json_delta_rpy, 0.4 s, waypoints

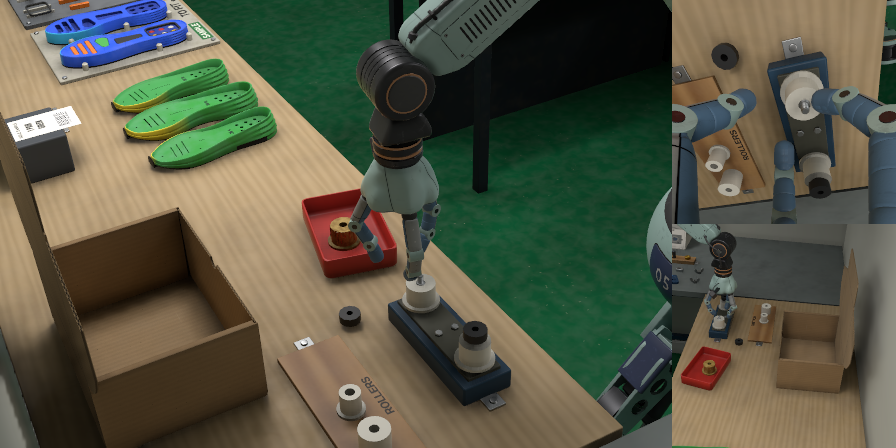R 480 -63 115, -1 0 -100, -74 67 1, 49, tips 0 -33 147, 28 16 147, -28 16 147. Camera 953 822 876, -33 -75 -57, -90 44 -7

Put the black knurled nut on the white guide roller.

{"arm": {"position": {"x": 56.2, "y": -33.7, "z": -35.2}, "rotation": {"roll": 0.0, "pitch": 0.0, "yaw": 0.5}, "thumb": {"thumb_x": 0.0, "thumb_y": 0.2, "thumb_z": 0.0}, "index": {"index_x": 0.0, "index_y": 0.6, "index_z": -0.1}, "middle": {"middle_x": 0.2, "middle_y": 0.0, "middle_z": 0.1}}}
